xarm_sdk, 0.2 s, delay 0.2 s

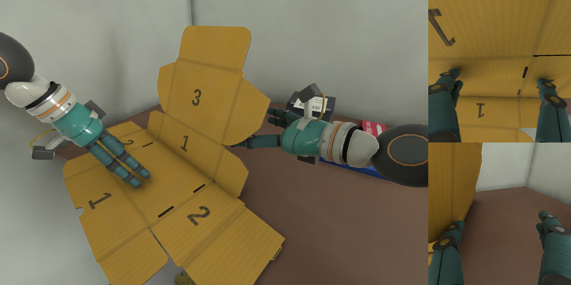R 543 16 860, 59 76 -26, 80 -60 5, 126, tips 0 -72 147, 12 74 147, -12 74 147. L 452 272 799, 34 -31 -89, 63 78 -3, 126, tips 0 76 145, 12 -76 146, -12 -74 147. Base. Head 13 34. Camera 193 19 1049, 81 19 -56, 23 -97 0
right.set_servo_cartesian([543.4, 16.3, 860.0, 169.6, -74.7, 63.1])
right.set_gripper_position(850)
right.move_thumb(0.0, -72.1, 146.7)
right.move_index(11.5, 74.5, 146.8)
right.move_middle(-11.5, 73.6, 146.8)
left.set_servo_cartesian([452.4, 272.0, 798.9, -178.1, 27.2, 141.8])
left.set_gripper_position(850)
left.move_thumb(0.0, 75.9, 145.5)
left.move_index(11.5, -75.5, 145.6)
left.move_middle(-11.5, -73.7, 146.6)
base.move(0.0, 0.0, 0.0)
head.move(13.0, 33.9)

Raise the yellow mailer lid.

right.set_servo_cartesian([497.0, 49.3, 867.3, 170.8, -74.7, 63.2])
right.move_thumb(0.0, -78.1, 143.7)
right.move_index(11.5, 74.4, 146.9)
right.move_middle(-11.5, 73.7, 146.4)
left.set_servo_cartesian([450.8, 272.7, 785.0, -177.2, 26.6, 142.3])
left.set_gripper_position(798)
left.move_thumb(0.0, 71.9, 146.5)
left.move_index(11.5, -66.1, 149.5)
left.move_middle(-11.5, -73.1, 147.2)
base.move(0.0, 0.1, 0.0)
